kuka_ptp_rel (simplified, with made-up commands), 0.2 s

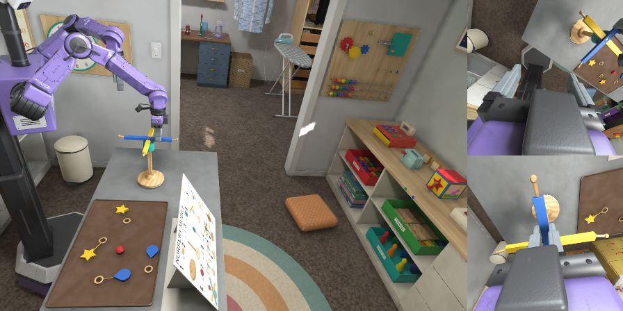R joints 140 -9 -16 93 38 -62 18, 537 -280 270, -1 -2 -100, -40 -92 2, 17. L joints 132 2 77 79 97 110 -144, 418 -50 452, 0 0 -100, 0 -100 0, 94. Torso joints 816. Base. Camera 230 -1433 992, 45 70 -56, 88 -47 12

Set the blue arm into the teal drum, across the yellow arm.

R: PTP_REL {A1 -0.49, A2 0.07, A3 0.07, A4 0.00, A5 -0.07, A6 0.60, A7 -0.25}
R: GRIP(0.0)
